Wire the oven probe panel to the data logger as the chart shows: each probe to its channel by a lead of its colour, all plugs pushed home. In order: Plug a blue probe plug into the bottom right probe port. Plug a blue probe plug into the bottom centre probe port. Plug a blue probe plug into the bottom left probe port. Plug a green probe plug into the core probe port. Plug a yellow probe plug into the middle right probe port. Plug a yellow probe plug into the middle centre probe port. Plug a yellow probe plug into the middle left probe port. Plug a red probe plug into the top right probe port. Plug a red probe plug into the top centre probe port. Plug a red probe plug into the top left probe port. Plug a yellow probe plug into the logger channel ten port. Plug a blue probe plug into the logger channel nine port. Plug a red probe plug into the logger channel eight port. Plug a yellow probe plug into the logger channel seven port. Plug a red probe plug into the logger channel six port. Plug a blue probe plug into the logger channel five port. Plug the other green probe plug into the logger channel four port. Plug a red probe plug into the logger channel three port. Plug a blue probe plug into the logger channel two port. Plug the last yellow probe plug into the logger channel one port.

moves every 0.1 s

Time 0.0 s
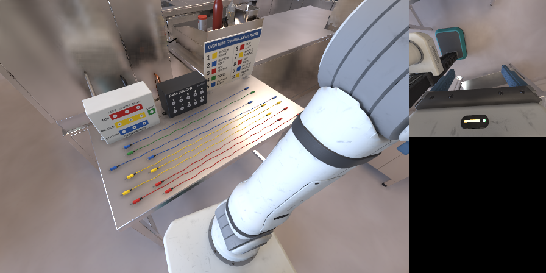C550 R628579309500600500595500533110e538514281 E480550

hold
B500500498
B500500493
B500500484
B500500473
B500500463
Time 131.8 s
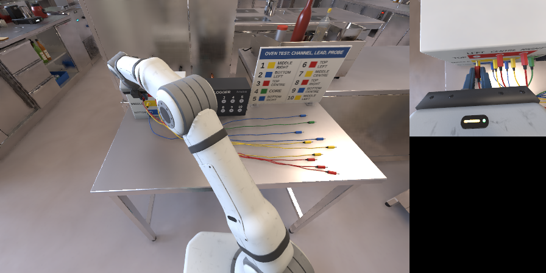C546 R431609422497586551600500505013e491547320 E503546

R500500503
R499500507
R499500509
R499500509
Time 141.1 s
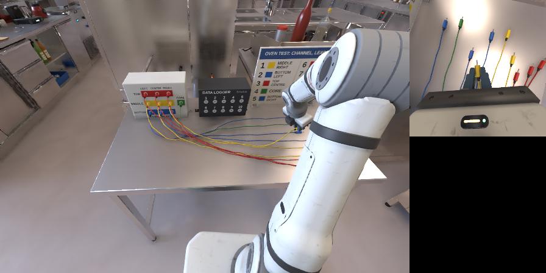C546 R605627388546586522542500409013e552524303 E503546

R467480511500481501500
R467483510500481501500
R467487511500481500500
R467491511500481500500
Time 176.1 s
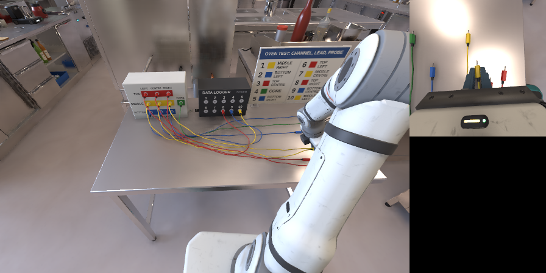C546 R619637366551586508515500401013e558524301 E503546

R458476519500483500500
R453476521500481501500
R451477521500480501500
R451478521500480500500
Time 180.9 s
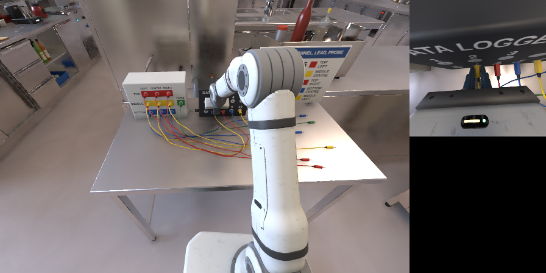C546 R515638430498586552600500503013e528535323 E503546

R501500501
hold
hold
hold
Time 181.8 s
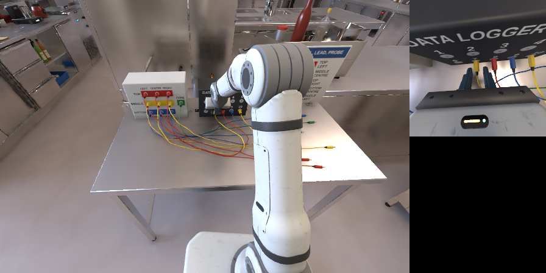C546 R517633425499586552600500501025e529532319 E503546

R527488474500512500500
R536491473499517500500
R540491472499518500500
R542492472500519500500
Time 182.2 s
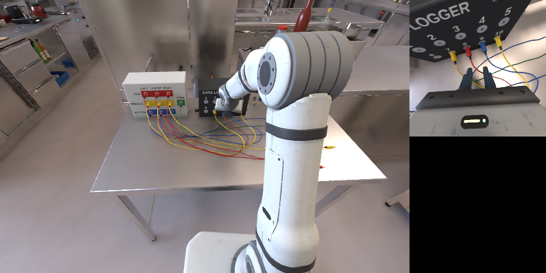C546 R532629413511586550597501477025e532526308 E503546

R542492472500519500500
R542493471499519500500
R542493471499519500500
R542495471500519500500
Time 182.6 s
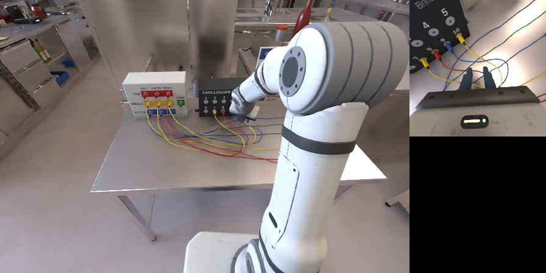C546 R550626400524586545587501451025e536521299 E503546

R542496471500519499500
R542497471499519499500
R541498471499519500500
R541500471500519500500
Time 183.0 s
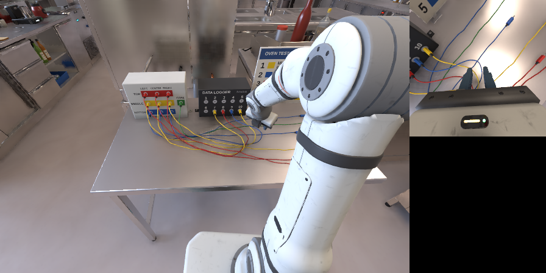C546 R568625387536586536570501429025e540519292 E503546

R541501470500519500500
R541503470499519500500
R541504470499519499500
R541505471500519499500
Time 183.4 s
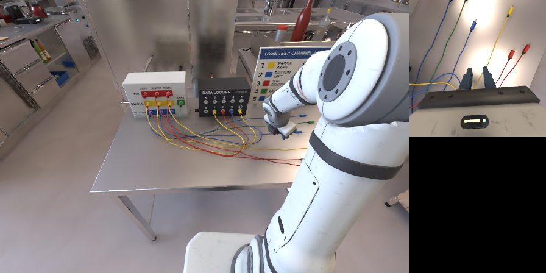C546 R585627374545586525548501412025e543518288 E503546

R540505471500519500500
R540505470499519500500
R538505472499518500500
R532507477499516500500
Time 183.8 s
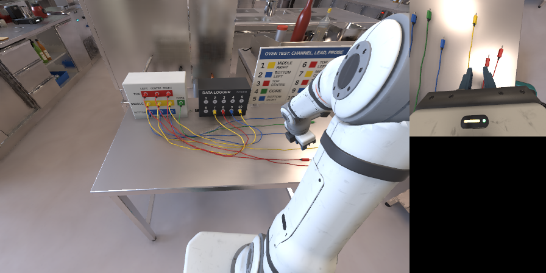C546 R602629361549587511522501402025e547518288 E503546

R525510482500514499500
R518515489500511499500
R512518495500508500500
R506512499500505500500
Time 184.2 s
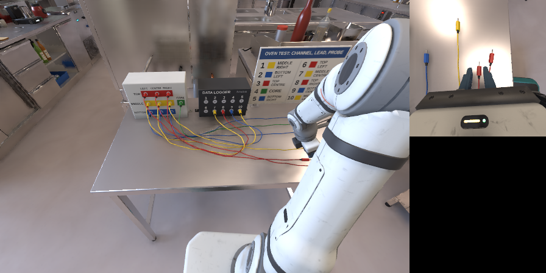C546 R609636357550586504507501400025e551520292 E503546

hold
hold
hold
hold
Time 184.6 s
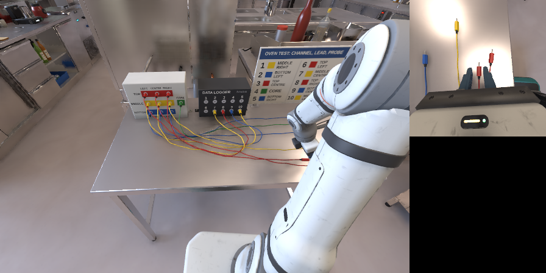C546 R609636357550586504506501400025e551520293 E503546

R500506500500502500500
R500511500500505500500
R499514500500506500500
R499514499500506500500
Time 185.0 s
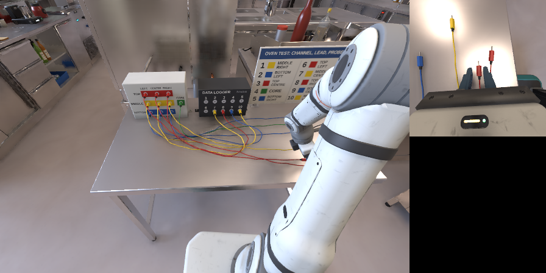C546 R608641357551586500499501400025e553522297 E503546

R500514499
R500512500
R500507500
hold
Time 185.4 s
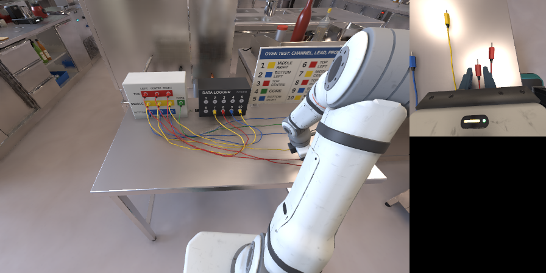C546 R608645357551586499497501400025e554523301 E503546

R500500500
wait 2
R501503500
R502505500500500500476
R502504500
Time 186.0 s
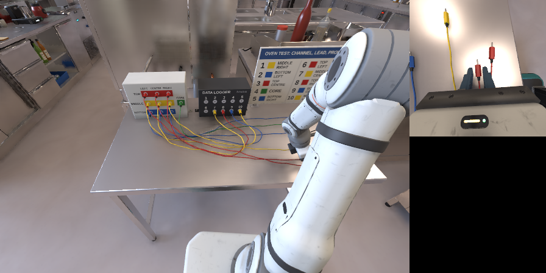C546 R609646357551586499497500400018e555524302 E503546

hold
hold
hold
hold
hold
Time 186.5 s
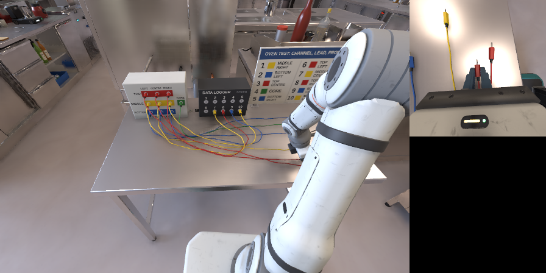C546 R609646357551586499497500400013e555524302 E503546

hold
R498490502500498500500
R493479504500495500500
R481473508500490500500
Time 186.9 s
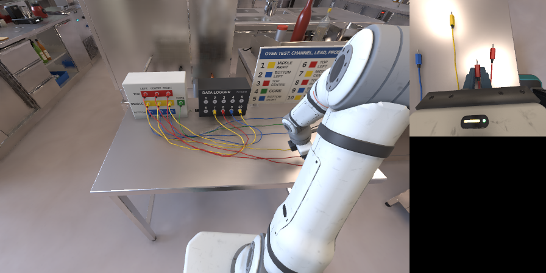C546 R606640358551586502503500400013e553522298 E503546

R471475513500486500500
R463477519500483500500
R459479521500482500500
R457479522500481500500
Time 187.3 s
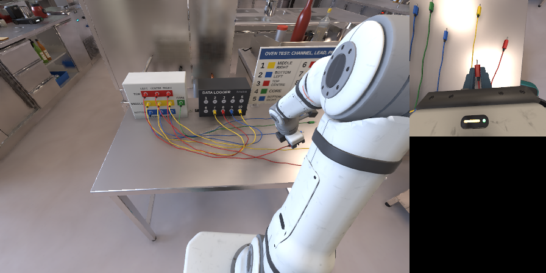C546 R590630366549586514528500404013e545518290 E503546

R456479523500481501500
R456480523500482501500
R456482522500482500500
R456486522500481500500
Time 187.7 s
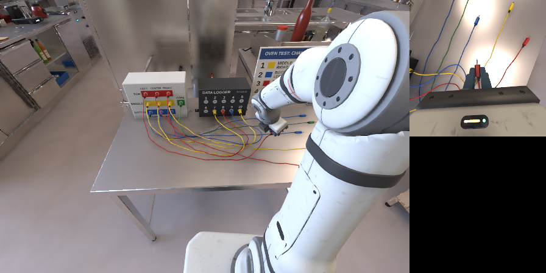C546 R571622376544586527553500415013e540517285 E503546

R456489522500481501500
R456493523501481501500
R456497522501481501500
R456501522500481500500
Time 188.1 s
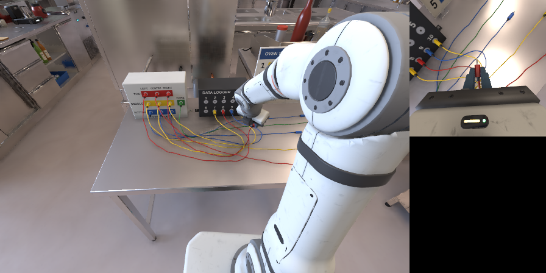C546 R553619386534586538575500433013e537517286 E503546

R455504522500481500500
R455508522500481500500
R455511521500481501500
R455515521500482501500
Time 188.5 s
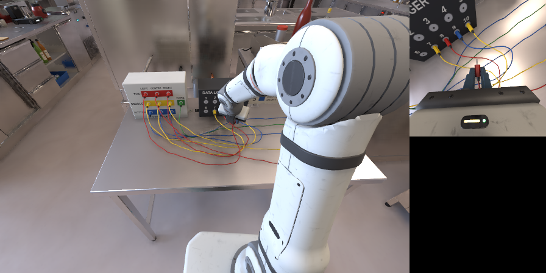C546 R533623396522586546590500456013e533519292 E503546

R455517522501482500500
R455518521501481500500
R456517521500481501500
R460516520500482501500
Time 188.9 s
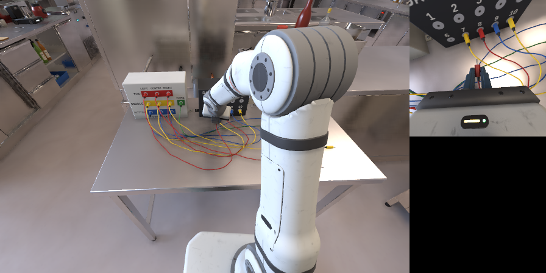C546 R514631406509586550598500483013e528523302 E503546

R466515521500483500500
R475513523500487500500
R483511525500492501500
R491509525501494501500
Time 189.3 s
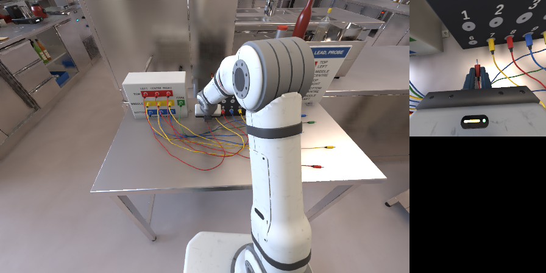C546 R504636416500586551600500500013e524529312 E503546

R497506524501496500500
R500503520500498500500
R500501515
R500500507
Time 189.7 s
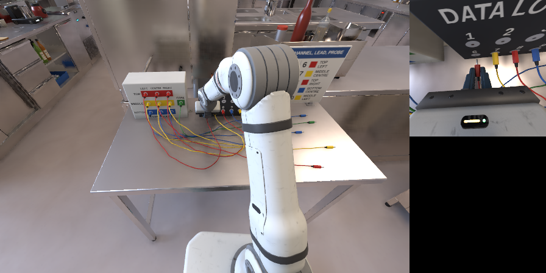C546 R504638423498586551600500503013e523533319 E503546

hold
R500499500
hold
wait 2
R499499503
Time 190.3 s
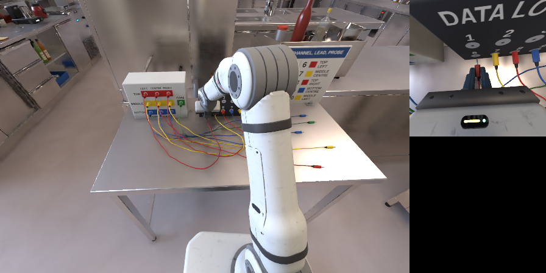C546 R504638424498586551600500502013e523533319 E503546

R498499507
R498499509
R499500508
hold
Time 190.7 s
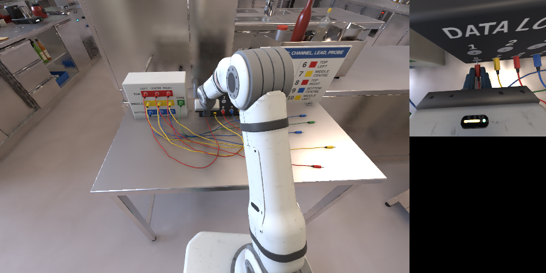C546 R504637427499586551600500502013e523535321 E503546

hold
hold
R500499506
R500499509
hold
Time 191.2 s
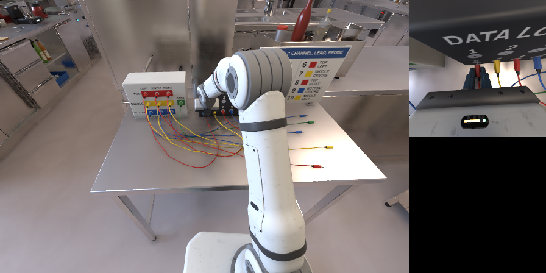C546 R504637428499587550600500502013e523536323 E503546

R500500505
hold
hold
R500500509
R500500513
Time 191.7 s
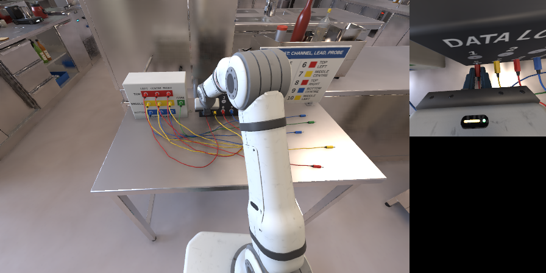C546 R504637429499587550600500502013e523536323 E503546

R500500512
hold
hold
R500499505
